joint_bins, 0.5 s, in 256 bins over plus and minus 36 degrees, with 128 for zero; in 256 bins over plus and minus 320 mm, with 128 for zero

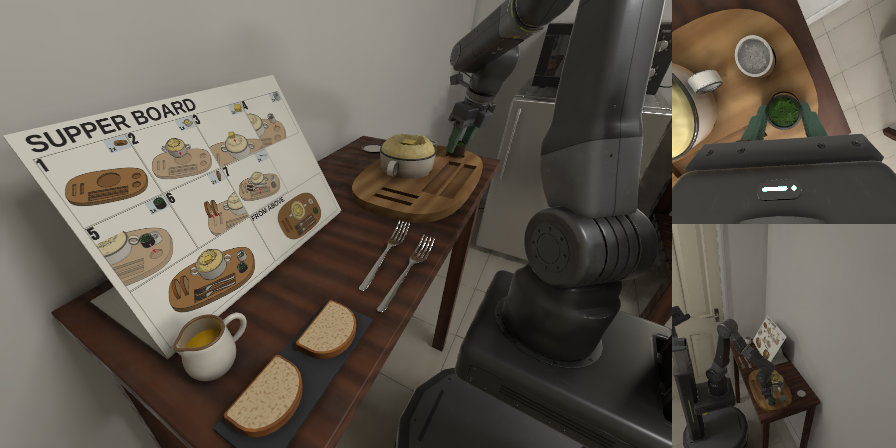R joints 45 24 92 8 50 150, 370 -368 51, 24 -9 -97, -34 -94 0, 47. Torso joints 308. Base. Camera 122 530 365, 50 -67 -54, -81 -59 -2

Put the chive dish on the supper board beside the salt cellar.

128 131 131 129 123 127 76 128 128 128 128
